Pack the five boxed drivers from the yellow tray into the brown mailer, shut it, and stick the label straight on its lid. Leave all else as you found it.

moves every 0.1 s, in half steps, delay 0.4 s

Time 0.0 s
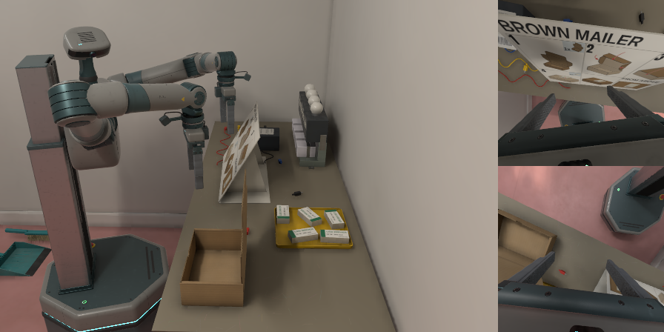C525 R460657557500600500475500597128e395579504 L481655666500600500525500403128e442607739

R497498501 L497498501
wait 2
R497498498
R493496496500502500500
R493496493501504498500
R491498489
R490498486503506499500
R488500485503506499500e487524484
R487500484503508499500e486530481
R485502483503508499500e484534480
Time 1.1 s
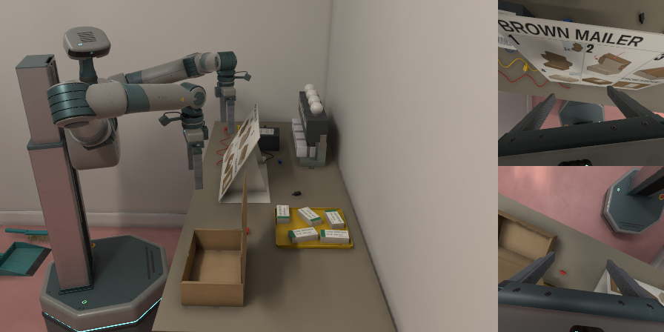C525 R460657556500600501476499597128e393580503 L481655666500600500525500403128e442607739

R486502481504508501500e483534479
R484502480504508501500e483538479
R483504482504508501500e483540479
R483506482504508501500e483544479
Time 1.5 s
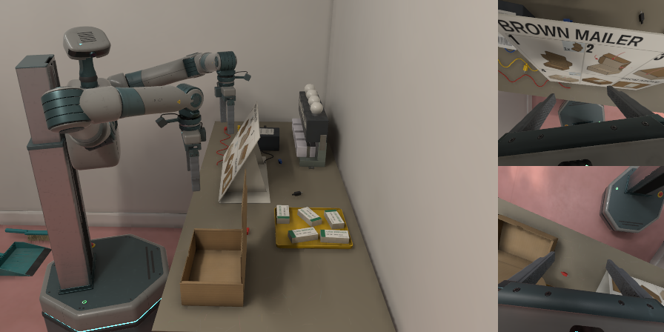C525 R458657554501600502479498598128e390584500 L481655666500600500525500403128e442607739

R482508483506508502500e486548478
R483510486506506502500e486550478
R483510489506506502500e490554479
R485512490506506502500e494560479
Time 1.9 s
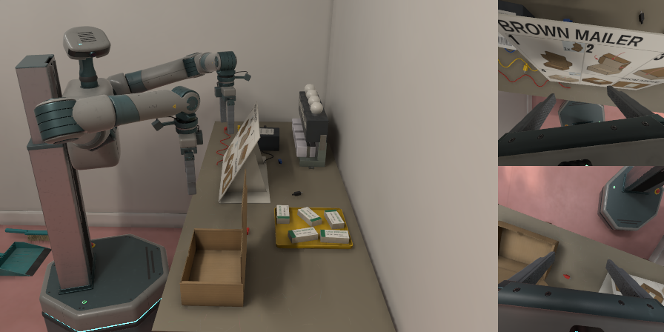C525 R456658550501600505484495599128e386590497 L481655666500600500525500403128e442607739

R487512494506504502500e499564480
R488514497506504502500e502564482
R490514501506502502500e507566483
R491514503506502502500e512564486
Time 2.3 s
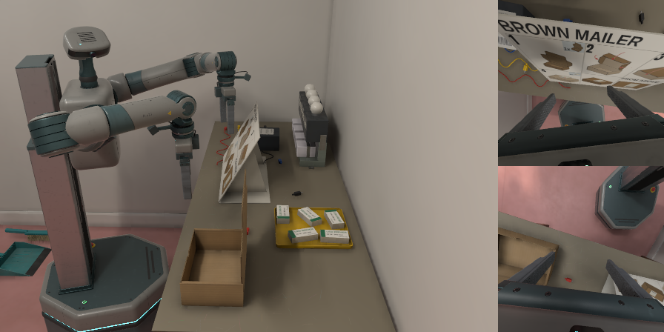C525 R454660548500600509487491599128e384598493 L481655666500600500525500403128e442607739

R494514506505500503500e518562488
R496514509505500503500e523560491
R499512512505498503500e526558493
R501510513503496502500e529556496
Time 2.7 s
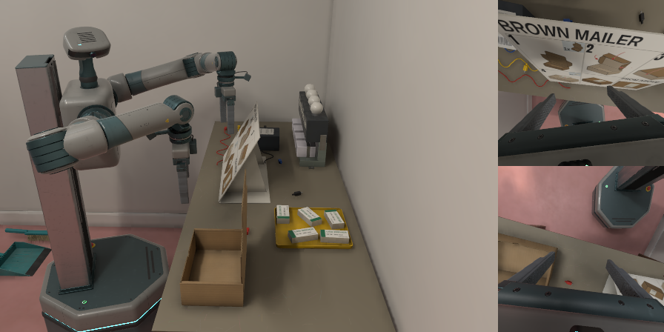C525 R452662547500599513490487599128e383608490 L481655666500600500525500403128e442607739

R503506514e537556498
R503504517502494501500e540552501
R507502519499494502500e542544502
R507500519499494502500e543534504
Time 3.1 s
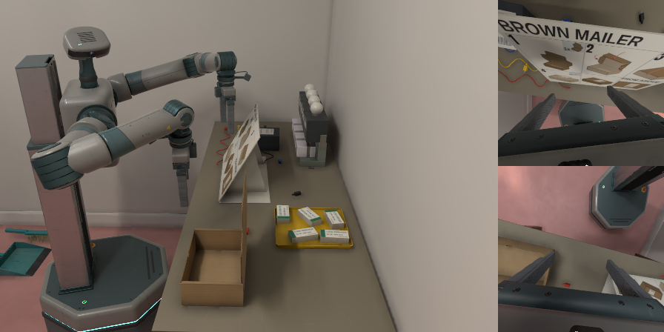C525 R452665548498599516490484598128e386616489 L481655666500600500525500403128e442607739

R509498518497494501500e543530504
R509494518496494499500e548526508
R511492517496492499500e545520508
R511490517494492498500e547514509
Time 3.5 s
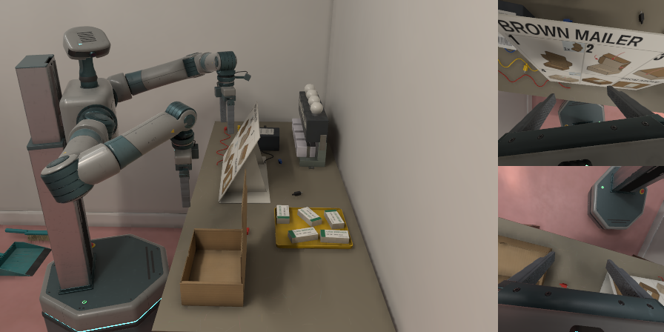C525 R453666551497599517487483598128e392624489 L481655666500600500525500403128e442607739

R512488515494492498500e544510510
R510484514492494497500
R511484512492494497500
R509482511492494497500
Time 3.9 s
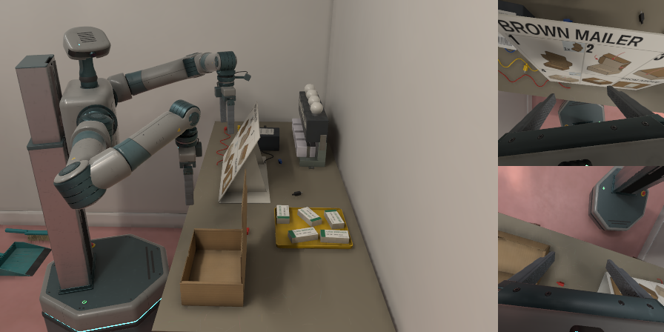C525 R455665553496599515483485597128e399627490 L481655666500600500525500403128e442607739

R511482509492494497500
R509480508492496497500
R509480508492496497500e533494512
R507482507492496497500e528492512
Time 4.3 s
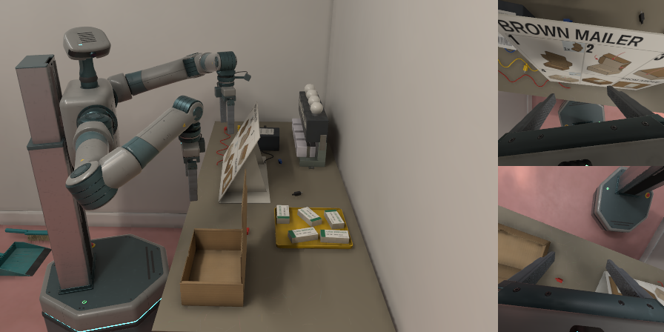C525 R457663555497599511480489597128e405628492 L481655666500600500525500403128e442607739

R507484504492496497500e523486508 Le499500497
R505484503492496497500e519488511
R503484502492498497500e516488508
R503482502e516486508
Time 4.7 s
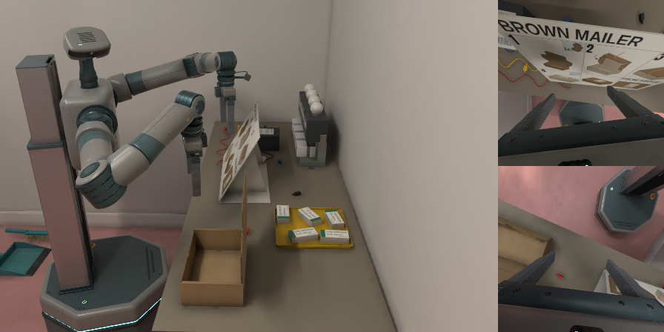C525 R459661556498600506477493597128e410627494 L481655666500600500525500403128e442607739

R502486501494498498500
R501490503
R499492502
R499494502
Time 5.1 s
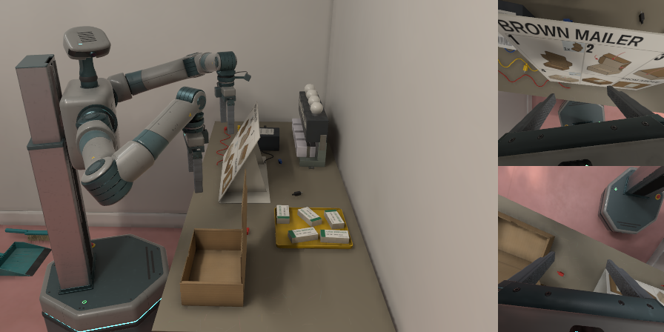C525 R460659557499600503475497597128e412626495 L481655666500600500525500403128e442607739

hold
hold
hold
hold
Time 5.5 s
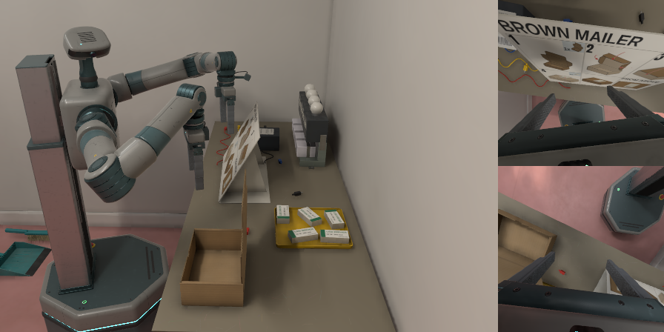C525 R460657557500600500474499597128e413625496 L481655666500600500525500403128e442607739

hold
R496496502
hold
hold
R496496502
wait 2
L498496503
R497490501e502490501 L498490503e501496498
R497480501e502480501 L499480502e501486498
R497468501e502468501 L497468501e502472497
R498456503e502458501 L497458501e502460497
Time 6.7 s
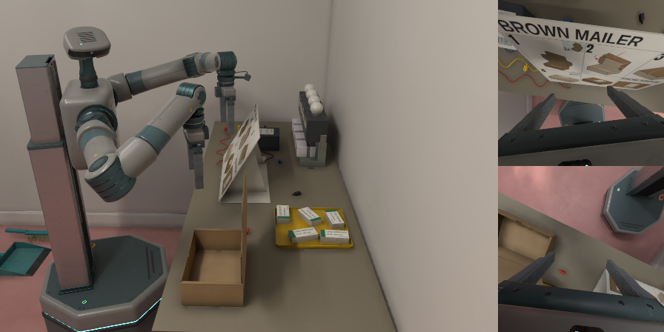C525 R460657557500600500474499597128e414624496 L481655666500600500525500403128e442607739

R498446503e502448501 L497446501e502450497
R498436503e503440502 L497436501e501442496
R497428501e505438503 L497428501e501438496
R497428501e505438503 L497428501e501436496
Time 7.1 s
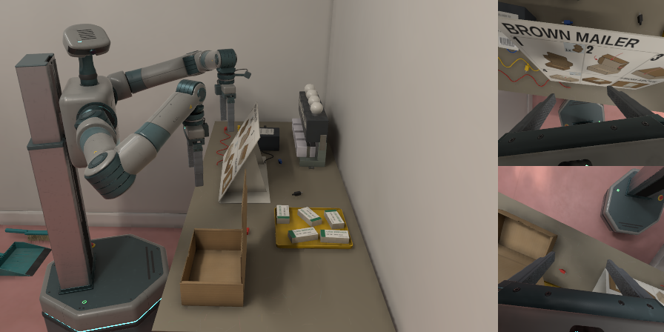C525 R460653557500600500474500597128e414620496 L481651666500600500525500403128e442603739

R497430501e503438502 L497430501e501438496
R499434502e503440502 L497436501e499440497
R499440502e503444502 L498442503e501446498
R499440502e502444501 L498442503e501446498
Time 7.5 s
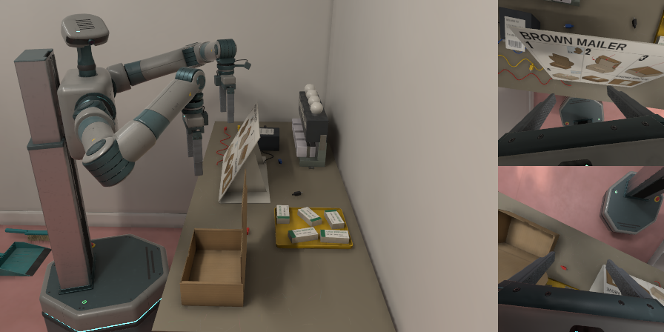C525 R460643557500600500474500597128e414611496 L481641666500600500525500403128e442593739

R496444502e502444501 L498444503e501446498
R496440502e502442501 L497440501e502444497
R496438502e502442501 L497438501e502442497
R497436501e502438501 L497436501e502442497
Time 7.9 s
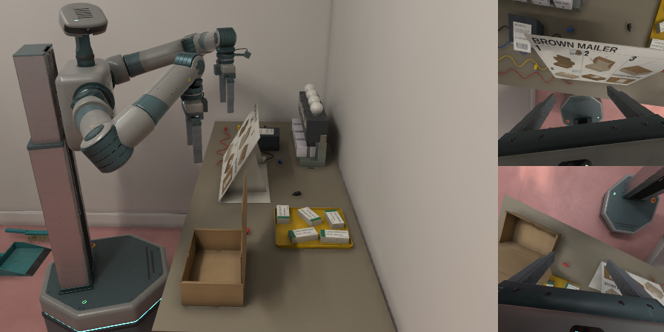C525 R460633557500600501474499597128e414602496 L481631666500600500525500403128e442584739

R497436501e502438501 L497436501e502440497
R497436501e502438501 L497438501e502440497
R499436502e502438501 L497436501e502440497
R499436502e502436501 L496438502e501440498
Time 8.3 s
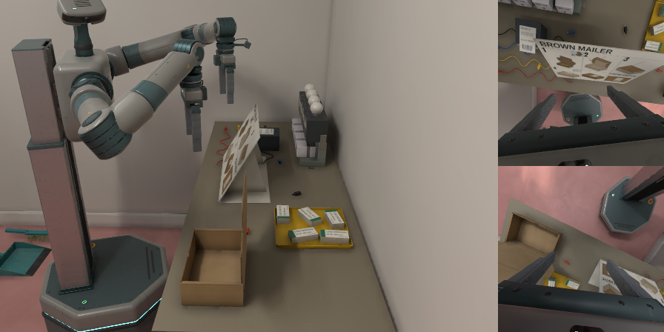C525 R460624557500600500474499597128e414593496 L481622666500600500525500403128e442575739

R498434503e502436501 L496436502e501440498
R496436502e502438501 L496438502e501440498
R496438502e502438501 L497436501e502440497
R497436501e502438501 L499436502e501440496
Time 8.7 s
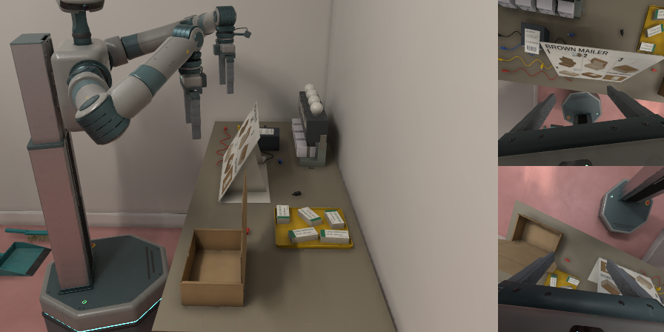C525 R460614557500600500474499597128e414583496 L481612666500600500525500403128e442565739

R497440501e502442501 L499440502e501444496
R497444501e502446501 L496444502e502448497
R496442502e502444501 L496442502e502446497
R496442502e502442501 L496444502e501446498
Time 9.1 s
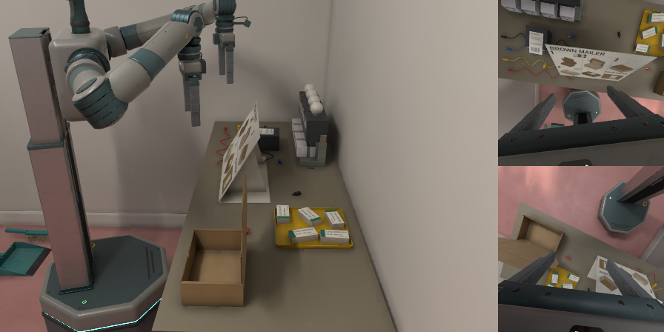C525 R460604557500600500474500597128e414573496 L481602666500600500525500403128e442555739

R496446502e500444500 L496448502e501448498
R496456502e498450499 L496458502e503456499
R497468501e498462499 L497468501e502468497
R499480502 L499480502
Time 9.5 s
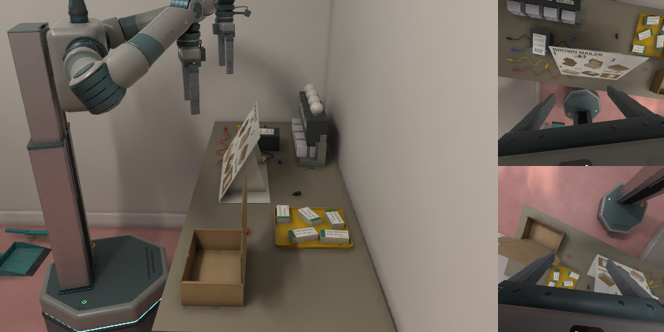C525 R460595557500600500474500597128e414564496 L481593666500600500525500403128e442546739

hold
hold
hold
R496496502
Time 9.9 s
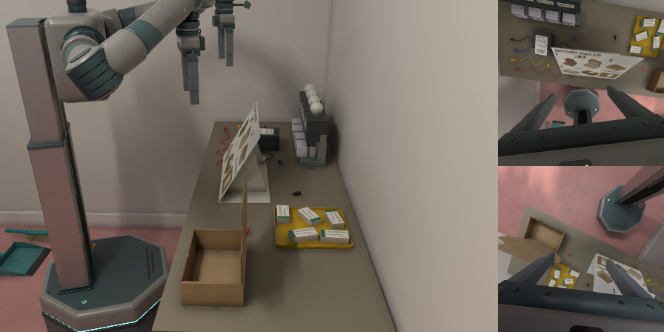C525 R460590557500600500474500597128e413557496 L481588666500600500525500403128e442540740

hold
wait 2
B502498496
B505493487
B509486475
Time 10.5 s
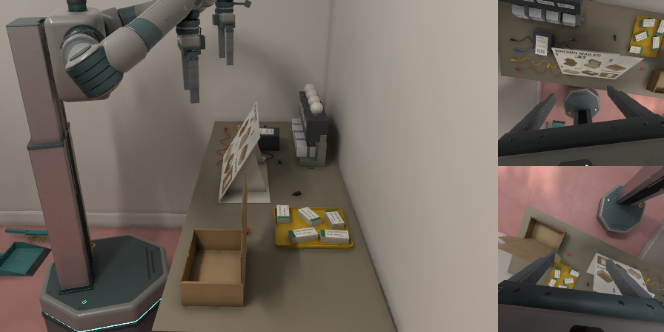C525 R460590557500600500474499597128e413557496 L481587666500600500525500403128e442540740

B513479464
B517473453
B520468444
B522463436
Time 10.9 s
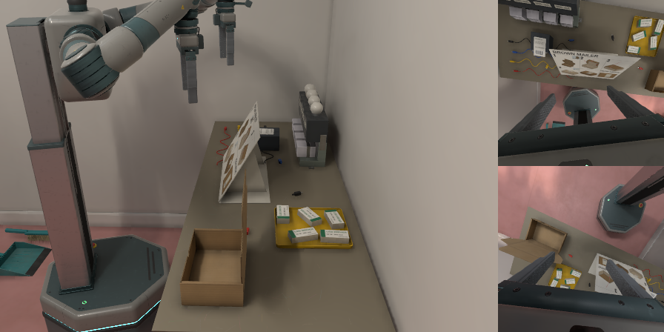C525 R459589552500600500478500598128e410557491 L484587660500600500522500402128e448540733

L494496501 B524459429
B525457424
B526455421
B527453419
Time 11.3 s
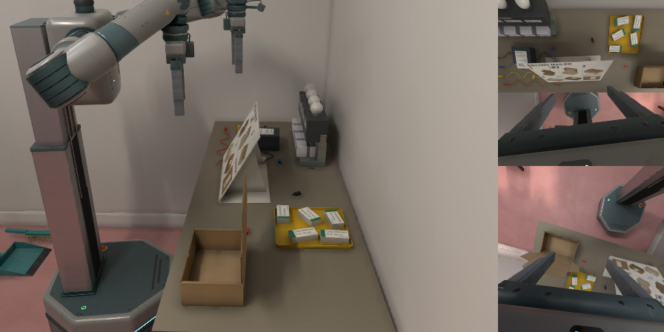C525 R454590522500600500494500600128e395557471 L495588625500600500506500400128e471540704

B527453418
B526454420
B525457424
B524460429
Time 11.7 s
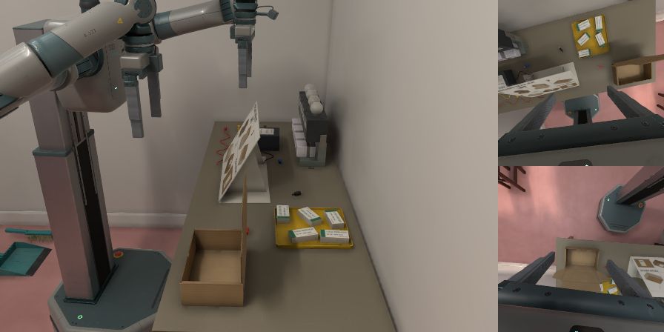C525 R437590484500600501516499599128e368557447 L500587575500600500483500401128e495539657

B522464435
B519468444
B516473453
B513479463
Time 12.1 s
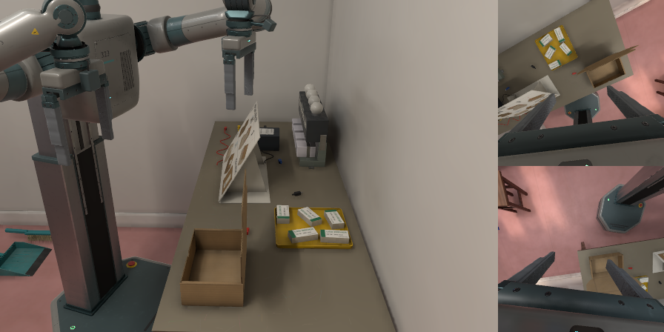C525 R412590450500600501538499592128e337557430 L494587525500600501462500408128e508539607

B510486474
B505493486
hold
hold
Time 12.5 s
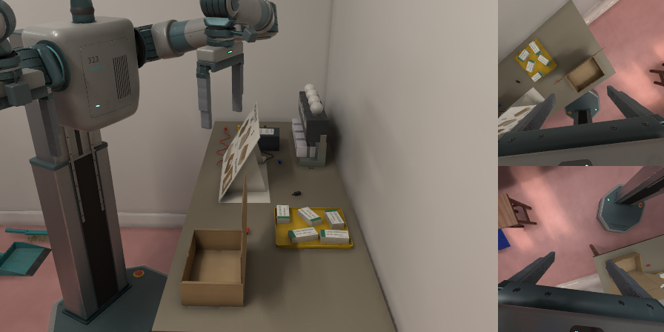C525 R392590432500600501551499586128e316557423 L484587494500600501449501414128e510539574

hold
hold
hold
hold
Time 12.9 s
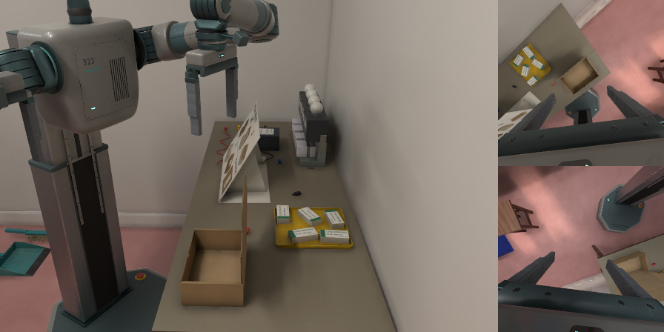C525 R389589431500600500553500585128e312557422 L482587490500600500447500415128e510540569

hold
hold
R509496504500484500460 L529526529499490497460e515492532
R518496502500468500460 L557556552499480494460e534502561
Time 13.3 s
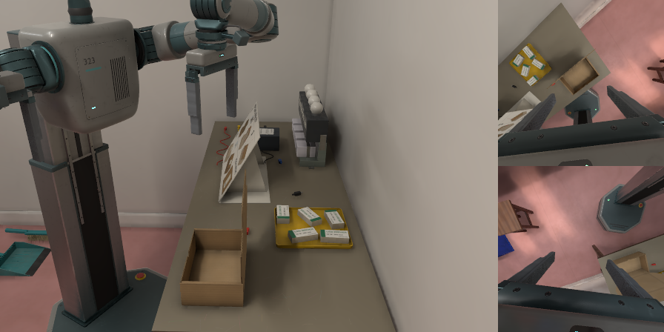C525 R389590430500600501553499585128e312557422 L482587489500600500447500415128e509540568

R526496501500456500460 L583582574498470492460
R529496503500450500460 L593590584498468492469
R531496504498448499460 L595594588498466492500
R529496503498448499488 L595592585498466492500
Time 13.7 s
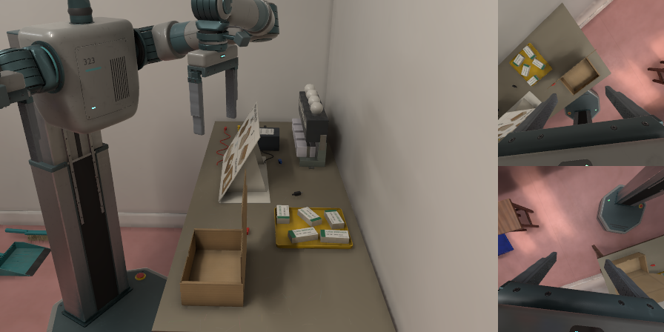C525 R390590430500600501547499588089e313557422 L485591492501600500450501413089e511539572

R528496502498448499500 L592594583498466492500
R529496500500448500500 L592596583498466492500
R529496500500448500500 L590600582499466490500
R531496501500448500500 L589604579499466490500
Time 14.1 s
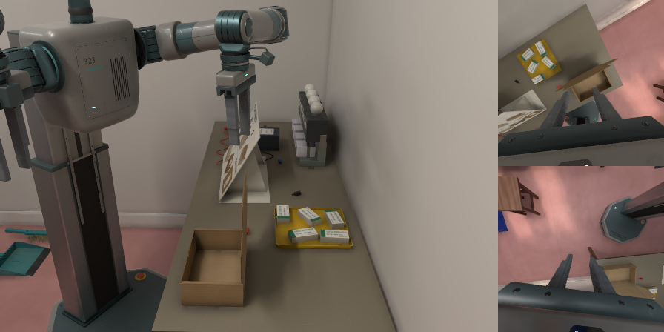C525 R395589430500600501521499598040e317555420 L501605505506600500467502406058e520546587

R529496503498448499500 L583610574498468492500
R528494502498450499500 L579616569498472492500
R528494502498450499500 L575620564498474492500
R529494500500450500500 L571624559498476492500
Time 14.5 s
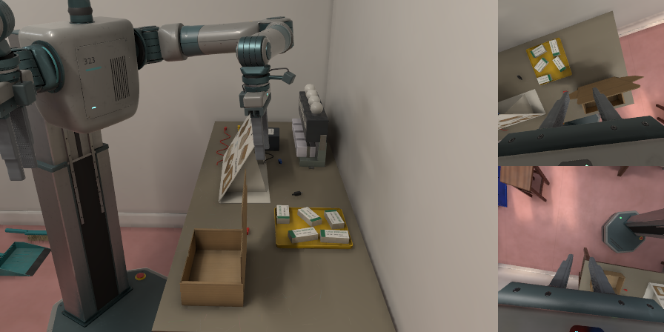C525 R399589429500600501493499600040e322554419 L515621517511599501485502401058e524555601

R531496501500448500500 L569628555498476492500
R531496501500448500500 L565632553498476492500
R529496503498448499500e531488494 L564634552498476492500
R528496502498448499500 L562632551497476493500
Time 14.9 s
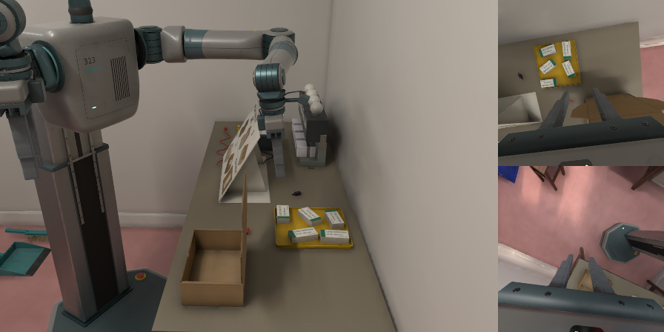C525 R404588429500600500466500594040e326553417 L527640527514599502500502400058e526565611

R528496502498448499500 L562632551497476493500
R529494503500448500500 L560626547497478493500
R531496501500448500500 L543592536499484494500
R531496501500452500500 L524552521
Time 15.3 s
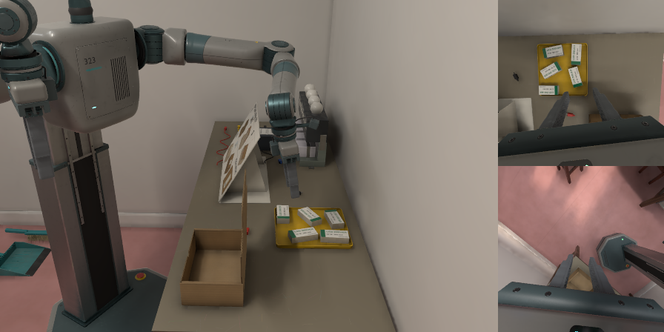C525 R409588429500600500440500580040e331552416 L538661535518598504514501401058e526577616

R521496502498464499500
hold
hold
hold
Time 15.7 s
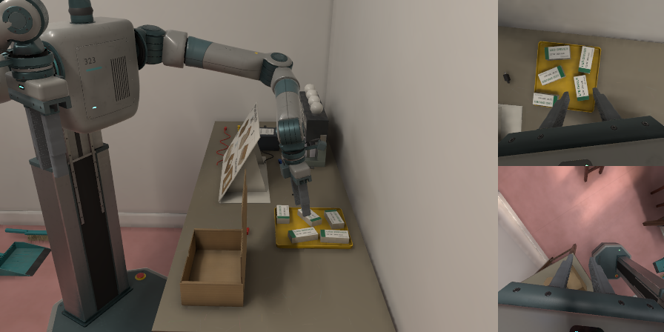C525 R414588429500600500420499560040e336551415 L546678541520598505524500403058e525586619

hold
hold
hold
hold
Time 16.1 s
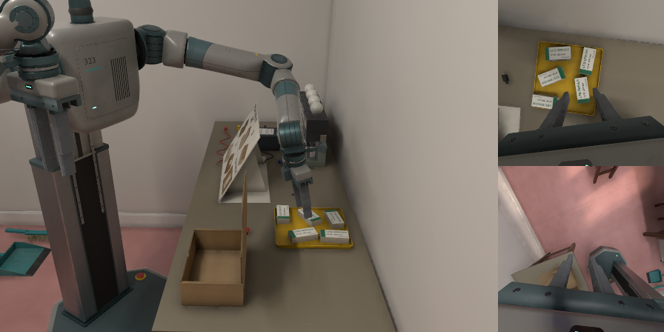C525 R415588429500600500415500553040e337551415 L546678541520598505524500403058e525586619

L498496503
hold
hold
L499498502
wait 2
L499544502
L496588502
L496622502
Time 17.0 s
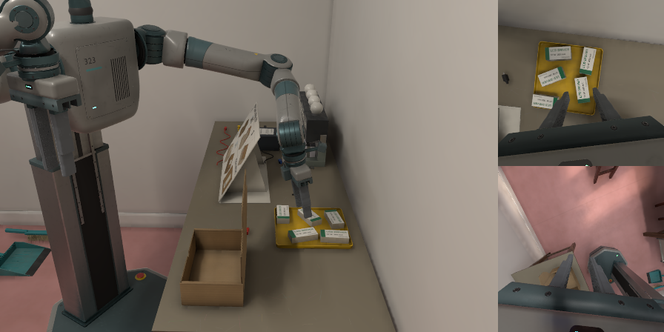C525 R415588429500600500415500553040e337551415 L546678541520598505524500403058e525586619

L498622503
L499592504
L498556503
hold
L499508502
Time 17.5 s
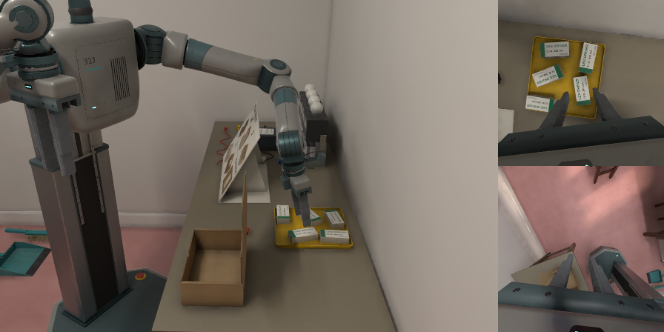C525 R415588429500600500415500553040e337551415 L545691541520598505524500403058e522594616

hold
L501500503500500500460
L499500502500500500460
L499498502500500500460
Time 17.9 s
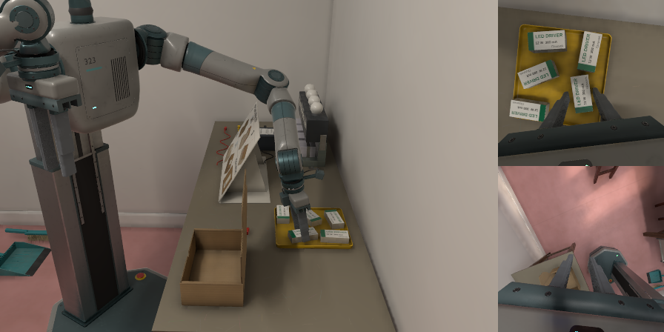C525 R415588429500600500415500553040e337551415 L545701541520598505524500403058e521598615

L499498502500500500490
L499498502500500500490
L499498502498500499490
hold
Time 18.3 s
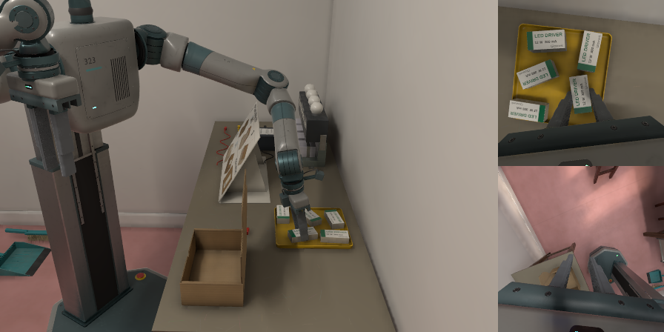C525 R415588429500600500415500553040e337551415 L545701541520598505524500403041e521599615

hold
L501498503500500500500
hold
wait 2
L499498502
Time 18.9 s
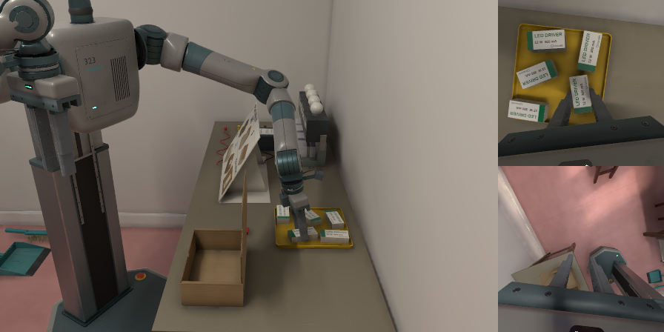C525 R415588429500600500415500553040e337551415 L545701541520598505524500403041e521599615

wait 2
L499452502
L498404503
L492364509
L478360522
L447388544502502501500
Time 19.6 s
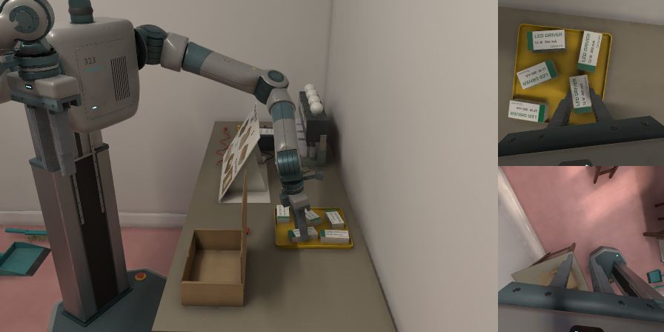C525 R415588429500600500415500553040e337551415 L545700541520598505524500403041e521598615

L420422567502506501500
L396458584502508501500
L382480590501508503500
L370494584501508503500
